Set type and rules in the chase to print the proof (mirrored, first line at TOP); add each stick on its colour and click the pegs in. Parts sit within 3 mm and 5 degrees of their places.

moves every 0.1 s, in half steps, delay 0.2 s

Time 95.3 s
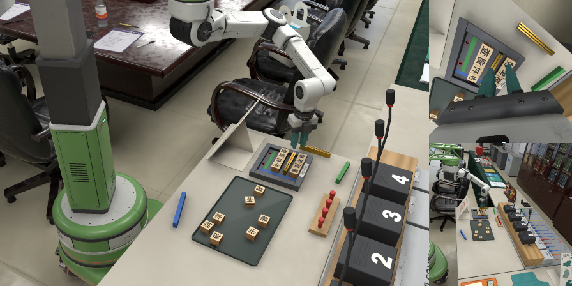C538 R591743565500600500588500547025e556659636

R559530542500438498500
R531538522500466498500
R512530507
R502518500502498500500
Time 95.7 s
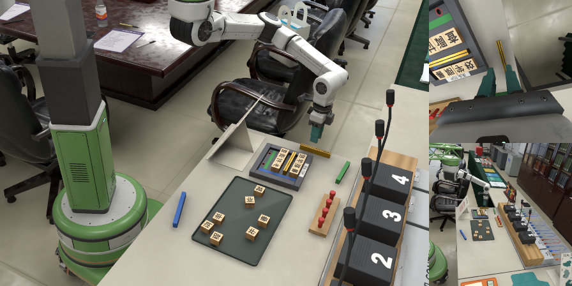C538 R606748576500600500549500587025e554665636

R498508498
hold
hold
R500500500
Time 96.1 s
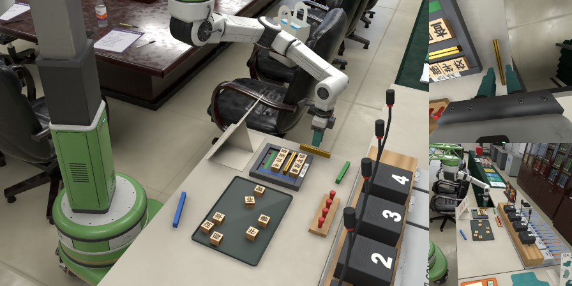C538 R607751577500600500547500588025e555666635

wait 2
R500516500
R500530498
R498536498
R500530500
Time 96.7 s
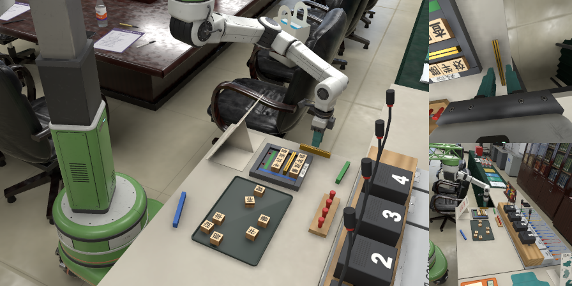C538 R607754577500600500547500588025e554668634

R500522500
R500512500
hold
hold
